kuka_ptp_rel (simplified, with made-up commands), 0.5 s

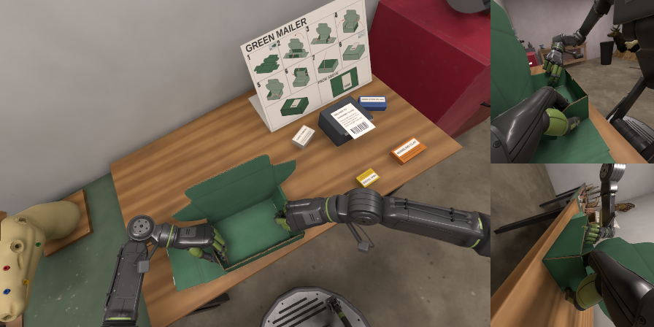R joints 21 51 -45 117 61 -37 -58, 433 -124 33, 58 10 -81, -1 99 12, 28, tips 14 30 122, 23 74 126, 6 71 125, -10 42 55, -22 41 53. L joints 49 27 -53 59 112 -95 -65, 410 113 30, -55 -19 -81, 6 96 -27, 0, tips 18 -43 124, 19 -56 125, 4 -52 125, -12 -47 121, -28 -50 108. Torso joints 424. Base. Camera 263 -31 729, 48 -6 -88, -42 -89 -17

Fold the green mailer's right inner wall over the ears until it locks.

R: PTP_REL {A1 -0.31, A2 -1.26, A3 0.70, A4 1.35, A5 -6.31, A6 -3.57, A7 5.59}
R: GRIP(27.2)
R: SET_index({index_x -1.0, index_y -0.2, index_z -0.9})
R: SET_ring({ring_x 0.3, ring_y -0.2, ring_z 1.6})
